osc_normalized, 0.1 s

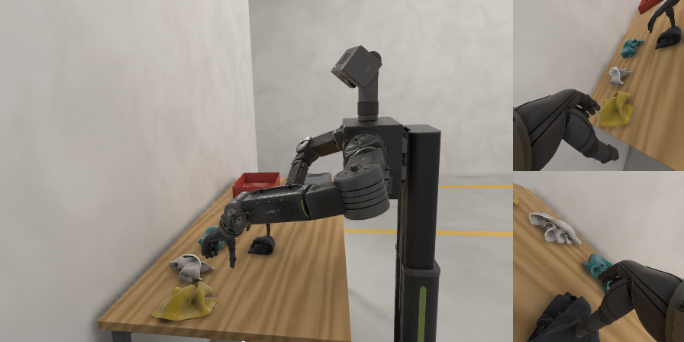R 473 -167 89, 25 0 -97, 97 0 25, 77, tips 12 -5 105, 17 84 106, 3 84 106, -11 84 102, -23 83 89. L 459 354 222, 7 -5 -100, -82 57 -8, 66, tips 12 0 104, 18 -78 105, 4 -79 105, -11 -79 102, -23 -80 90. Base. Camera 154 1256 676, 21 -95 -22, -98 -20 -6

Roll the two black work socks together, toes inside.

[-0.033, 0.000, 0.004, 0.000, -0.060, 0.001, -0.98, 0.000, -0.006, 0.000, 0.000, 0.000, 0.000, 0.000, 0.000, 0.000, 0.000, 0.000, 0.000, 0.001, 0.007, -0.003, -0.001, -0.002, 0.001, 0.000, 0.000, 0.000, -0.64, 0.000, 0.000, 0.000, 0.000, 0.000, 0.000, 0.000, 0.000, 0.000, 0.000, 0.000, 0.000, 0.000, 0.000, 0.000, 0.000, 0.000, 0.000]
